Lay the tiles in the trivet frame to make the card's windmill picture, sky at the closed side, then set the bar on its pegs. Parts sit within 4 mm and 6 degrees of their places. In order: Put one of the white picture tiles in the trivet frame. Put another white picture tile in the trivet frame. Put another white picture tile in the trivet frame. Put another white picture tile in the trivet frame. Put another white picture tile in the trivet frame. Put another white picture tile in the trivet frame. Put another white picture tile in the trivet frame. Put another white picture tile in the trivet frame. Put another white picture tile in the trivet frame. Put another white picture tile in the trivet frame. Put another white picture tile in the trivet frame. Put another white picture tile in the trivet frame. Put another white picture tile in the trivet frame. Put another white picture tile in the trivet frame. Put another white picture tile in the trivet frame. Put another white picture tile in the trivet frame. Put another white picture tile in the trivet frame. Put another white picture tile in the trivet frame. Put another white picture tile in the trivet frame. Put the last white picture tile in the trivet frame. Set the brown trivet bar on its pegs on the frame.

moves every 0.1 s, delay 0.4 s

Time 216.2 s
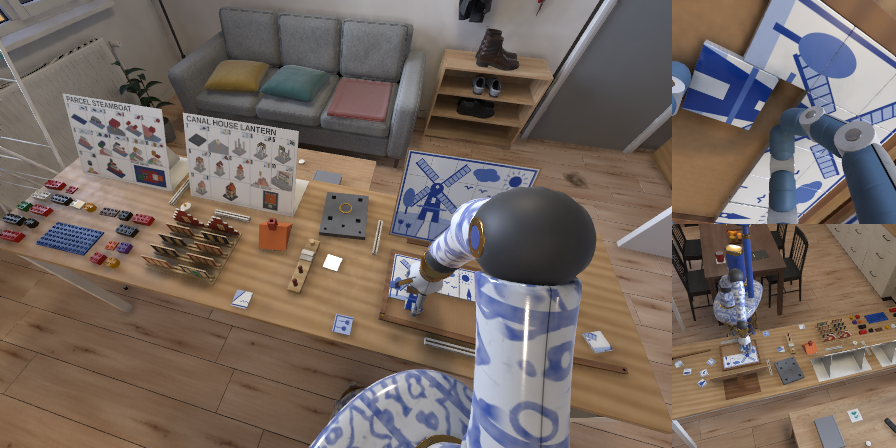C553 R562686332504599514526485595043t500426646i506502646m494502646e547552287 E545554

hold
R500500500
hold
hold
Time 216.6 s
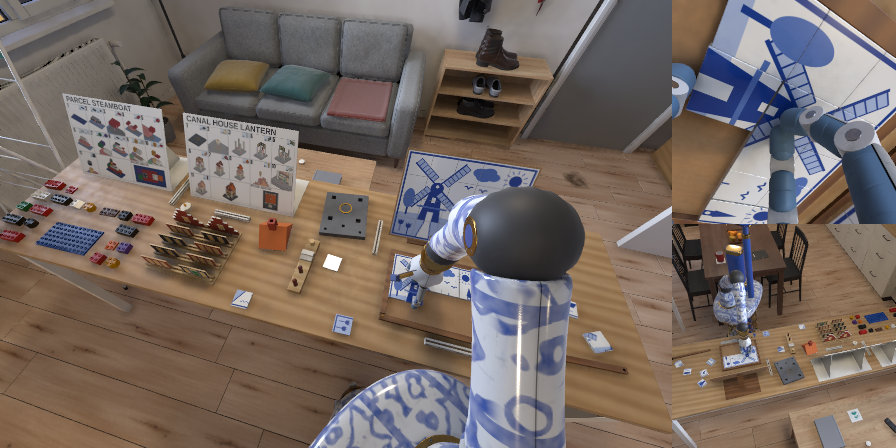C553 R562686336504599514526485595041t500428647i506502646m494502646e546554288 E545554

R499499497t500500501
R499498494t500501501
R505491493
R514484494t500501500
R533486489499498501500
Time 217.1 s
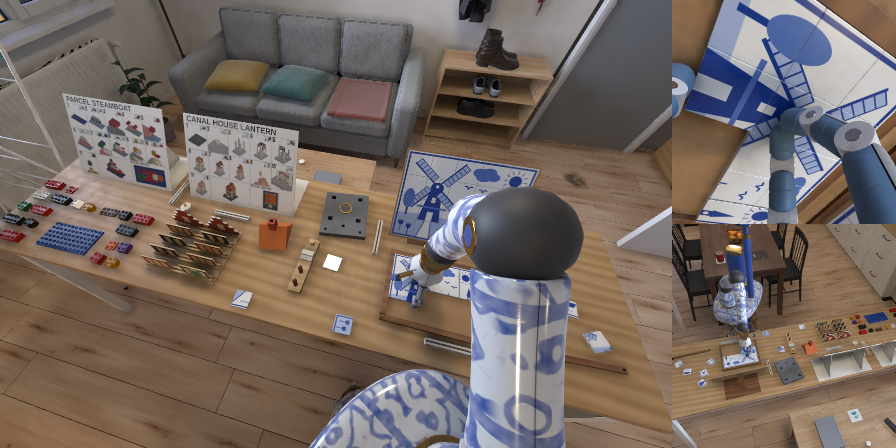C553 R562686336504599514526485595041t500428647i506502646m494502646e546554288 E545554

R551493484498496501500e535494493
R563497481498494500500
R565498480497494500500
R566499480497494500500
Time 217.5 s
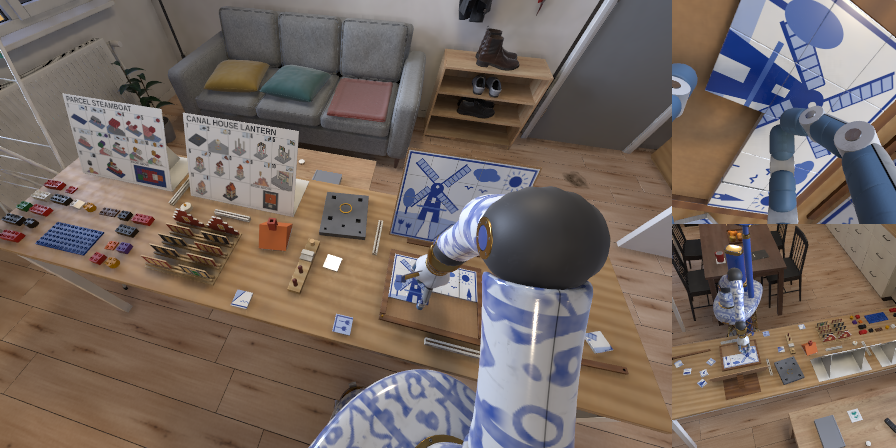C553 R569681332504599514525485596040t500429647i506502646m494502646e551550284 E545554

R566500479497493500500
R565500479496492500500
R565500480496492500500
R565500480496492500500
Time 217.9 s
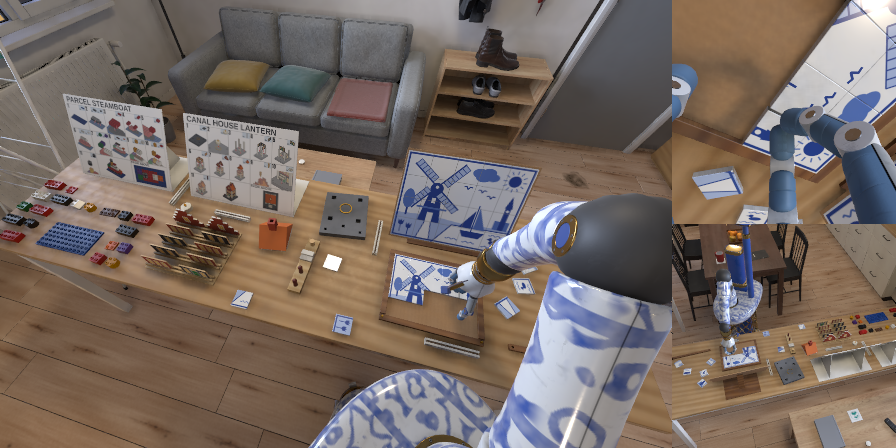C553 R596681324502599511517489598040t500429647i506502646m494502646e569550281 E545554

R566500480497492500500
R565500479497493499500e532519494
R565501479497493499500e530521495
R564501480497493499500
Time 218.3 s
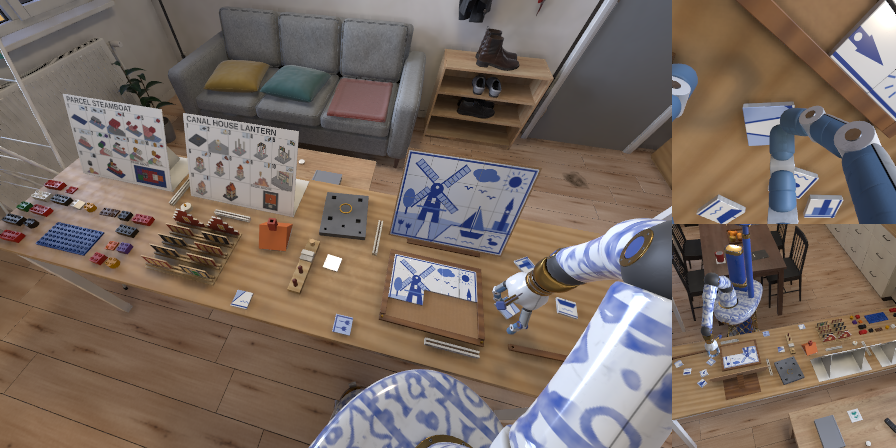C553 R620681316500600506506494600040t500429647i506502646m494502646e582553277 E545554

R565502480497494499500
R558505482498495499500
R549508485499496499500
R534512490499497499500
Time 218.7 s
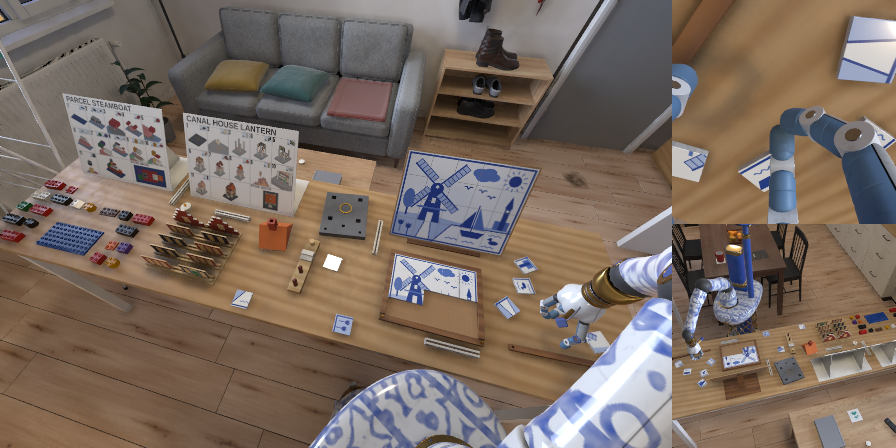C553 R648681307499600502495498600040t500429647i506502646m494502646e597561274 E545554

R519514495
R507509498
hold
hold
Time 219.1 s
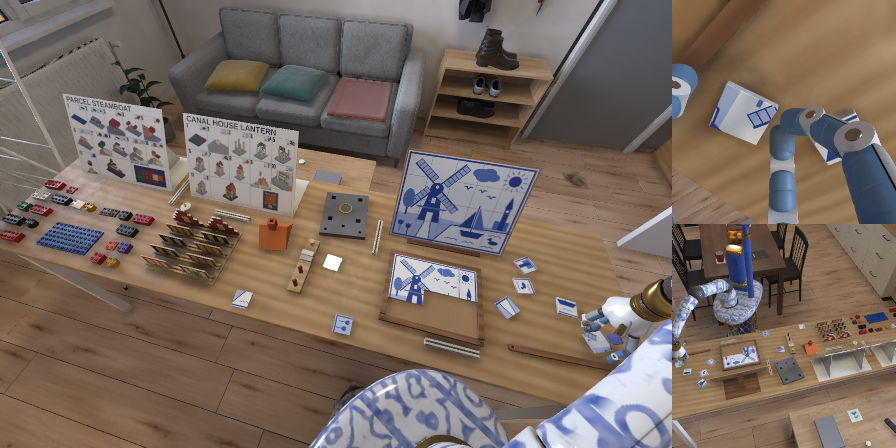C553 R672684299499600499487501599040t500429647i506502646m494502646e612576270 E545554

hold
R503503506
R507506511501499500500
R507507511
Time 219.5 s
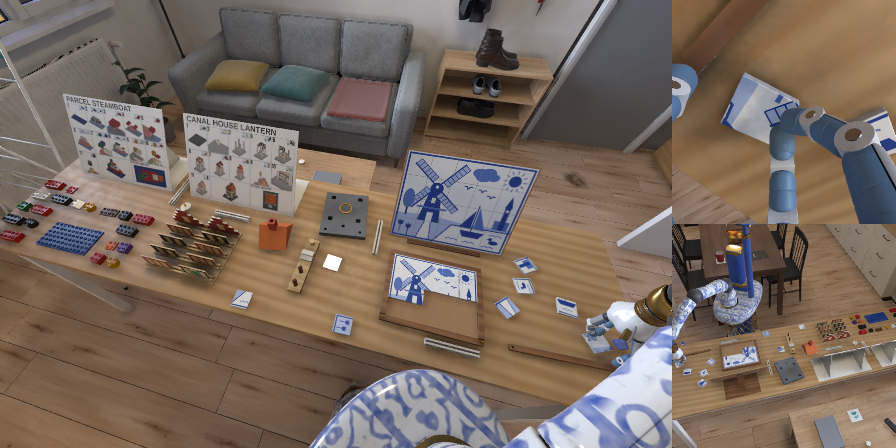C553 R675687298500600499487501599040t500429647i506502646m494502646e614579270 E545554

R505507508
R502508504
R501510502
R501508500
